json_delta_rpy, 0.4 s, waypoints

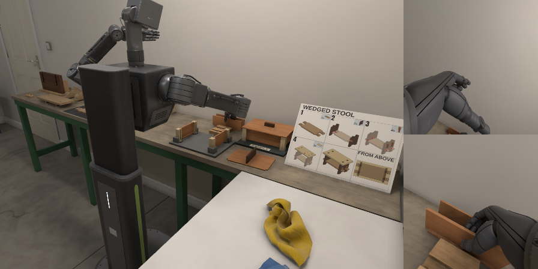R 685 -81 63, 10 32 -94, 99 -2 10, 21, tips 13 22 104, 20 56 105, 5 56 105, -8 34 56, -18 33 50. L 436 252 564, 38 -92 -9, -92 -39 1, 81, tips 13 10 103, 18 -89 104, 3 -89 105, -11 -90 102, -24 -88 86. Base. Camera -702 -812 617, 77 51 -39, 55 -83 0

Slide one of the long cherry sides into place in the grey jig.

{"right": {"position": {"x": 0.0, "y": -0.1, "z": 0.1}, "grip": 0.04, "thumb": {"thumb_x": 1.0, "thumb_y": 9.1, "thumb_z": -0.1}, "index": {"index_x": -2.4, "index_y": -9.5, "index_z": 0.1}, "middle": {"middle_x": -2.0, "middle_y": -9.0, "middle_z": 0.0}, "ring": {"ring_x": 0.0, "ring_y": 0.0, "ring_z": 0.2}, "little": {"little_x": 0.6, "little_y": 0.0, "little_z": -0.4}}, "left": {"position": {"x": -0.1, "y": -0.3, "z": 0.0}, "rotation": {"roll": 0.1, "pitch": -0.1, "yaw": 0.0}}, "base": {"forward": 0.0, "left": 0.2, "turn_left": 0.0}}
